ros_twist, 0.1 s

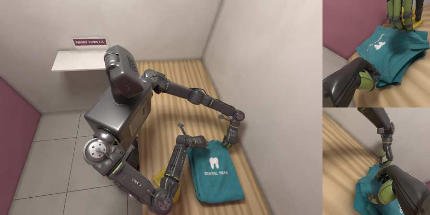R 431 141 113, 11 13 -99, 76 63 17, 46, tips 15 17 125, 21 77 126, 4 77 125, -13 78 122, -28 80 109. L 601 252 60, -3 -9 -100, -25 96 -8, 0, tips 15 -48 120, 21 -59 126, 5 -56 124, -12 -51 121, -28 -53 109. Base. Camera 309 -303 1020, -18 54 -82, 91 42 7

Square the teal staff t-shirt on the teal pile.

right_twist: {linear: {x: 0.040, y: 0.011, z: -0.048}, angular: {x: 0.17, y: -0.30, z: 0.01}}
right_gripper: {position: 0.046}
right_thumb: {thumb_x: 0.000, thumb_y: 0.000, thumb_z: 0.000}
right_index: {index_x: 0.000, index_y: 0.000, index_z: 0.000}
right_middle: {middle_x: 0.000, middle_y: 0.000, middle_z: 0.000}
right_ring: {ring_x: 0.000, ring_y: 0.000, ring_z: 0.000}
right_little: {little_x: 0.000, little_y: 0.000, little_z: 0.000}
left_twist: {linear: {x: 0.000, y: 0.000, z: 0.000}, angular: {x: 0.00, y: 0.00, z: 0.00}}
left_gripper: {position: 0.000}
left_thumb: {thumb_x: 0.000, thumb_y: 0.000, thumb_z: 0.000}
left_index: {index_x: 0.000, index_y: 0.000, index_z: 0.000}
left_middle: {middle_x: 0.000, middle_y: 0.000, middle_z: 0.000}
left_ring: {ring_x: 0.000, ring_y: 0.000, ring_z: 0.000}
left_little: {little_x: 0.000, little_y: 0.000, little_z: 0.000}
cmd_vel: {linear: {x: 0.000, y: 0.000}, angular: {z: 0.00}}
